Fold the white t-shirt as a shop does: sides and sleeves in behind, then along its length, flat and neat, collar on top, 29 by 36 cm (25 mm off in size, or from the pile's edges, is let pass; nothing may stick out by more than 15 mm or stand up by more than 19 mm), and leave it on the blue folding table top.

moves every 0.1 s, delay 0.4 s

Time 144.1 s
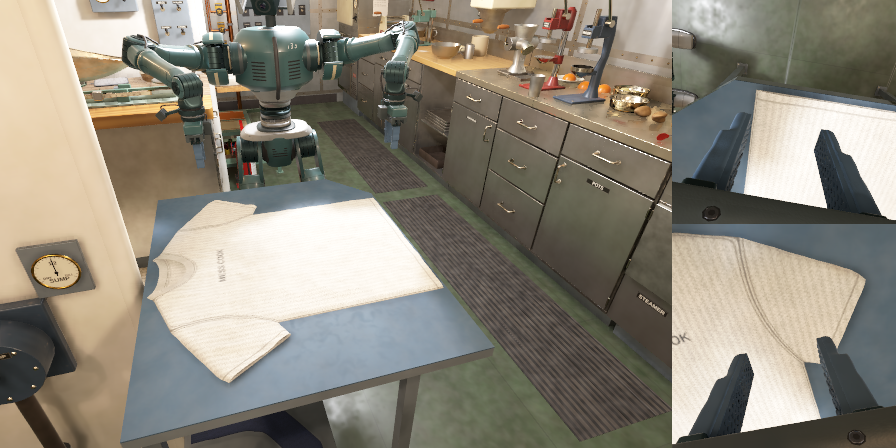C531 R402617525500600500477500597050e350550578 L543617558500600500523500403050e558546630

B503491505
hold
hold
hold
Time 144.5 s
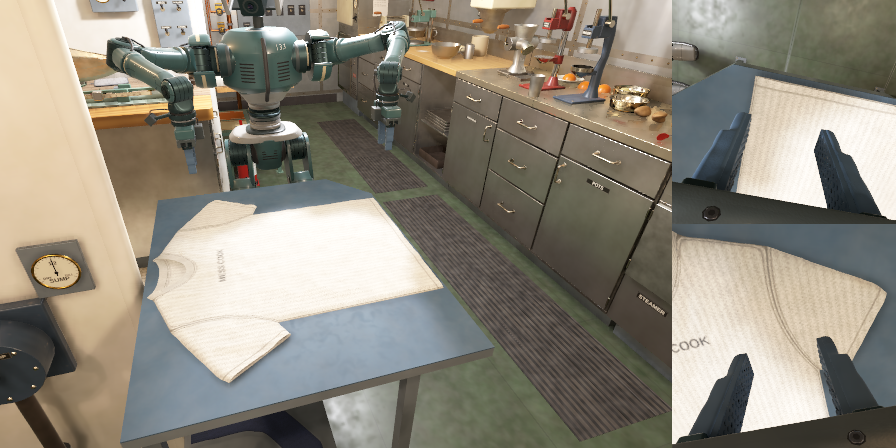C531 R399617517500600500473500596050e345550569 L539617556500600500527500404050e551546629

hold
hold
R498503497 L499503498
R496507494 L499507495
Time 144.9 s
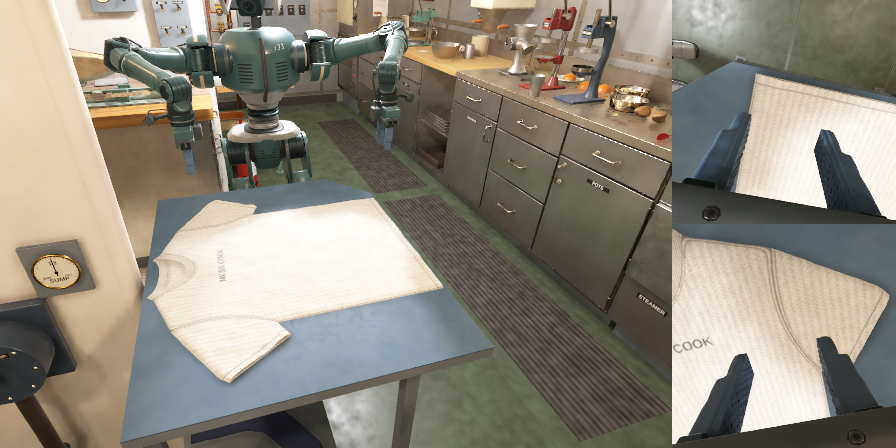C531 R399617517500600500473500596050e345550568 L538617556500600500527500404050e550546629

R494512489 L498512491
R492515486 L498515488
R490519485 L497519487
R490522484 L497522487
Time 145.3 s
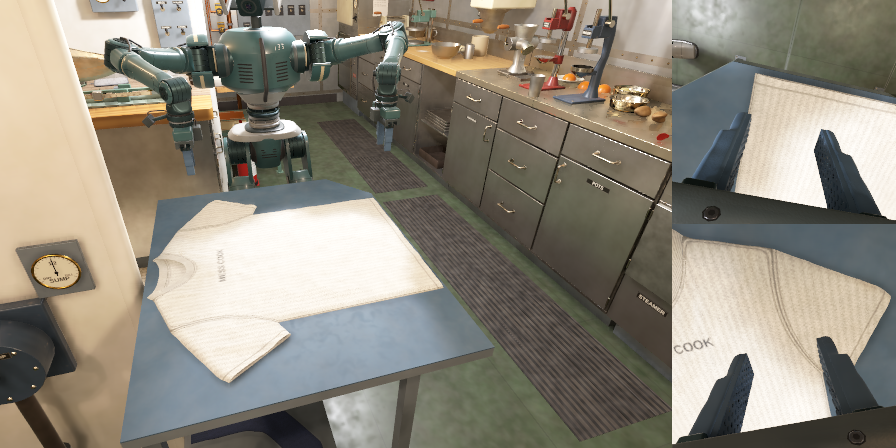C531 R398618516500600500473500596050e345551568 L538618555500600500527500404050e550547628

R490523484 L498523487
R491523485 L498524487
R491524486 L497524488
R492525487 L497524490
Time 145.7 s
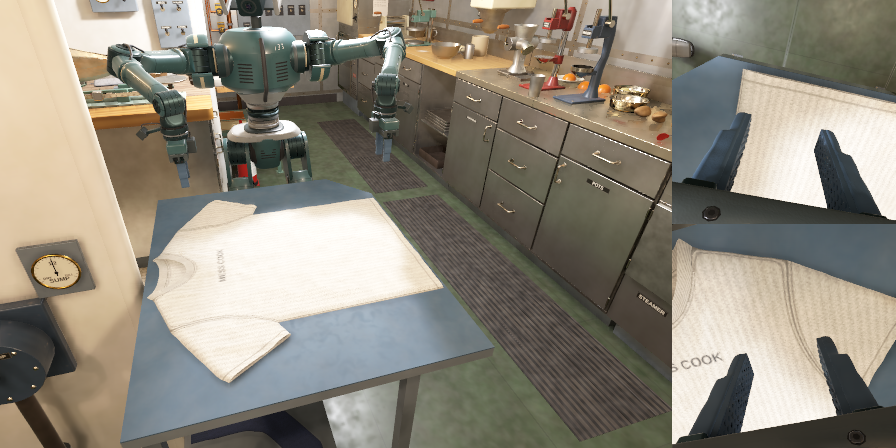C531 R394626509500600501473499596050e348556566 L537626550500600501527500404050e547551622

R493525488 L498525491
R494525489 L499525491500499500500
R494526491499499500500 L499526492
R495526492 L498526493
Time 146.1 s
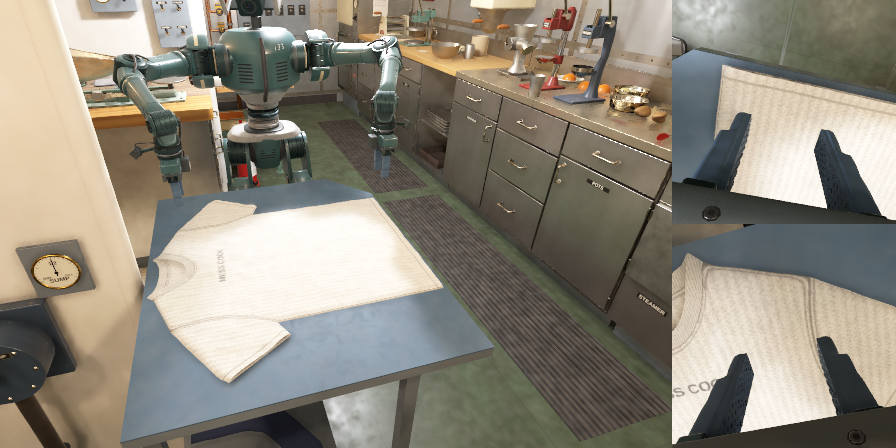C531 R390637503500600501473499596050e351563564 L536637545500600501527500404050e543558616

R496526493 L498527494
R497526494 L499527495
R497525496 L499525496
R498522497 L499522497
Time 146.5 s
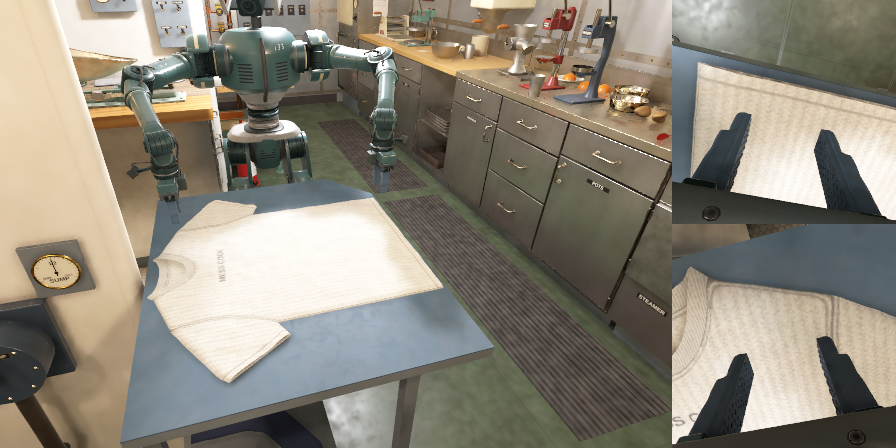C531 R387649498500600500472500596050e356570562 L535648541500600501528501404050e539565611

R498516498 L499517498
R499511499 L500511499
R500506499 L500505500
L500502500
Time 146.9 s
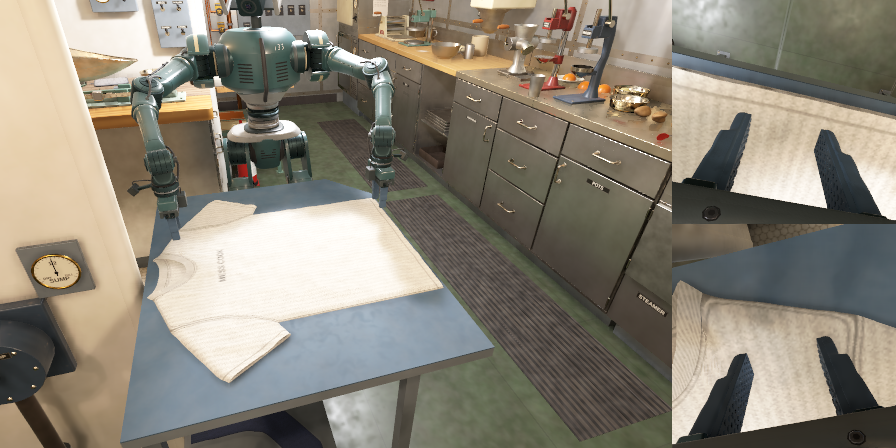C531 R386660496500600500472500596050e361578562 L535660539500600501528500404050e535573607

hold
hold
hold
R499501500 L500501500
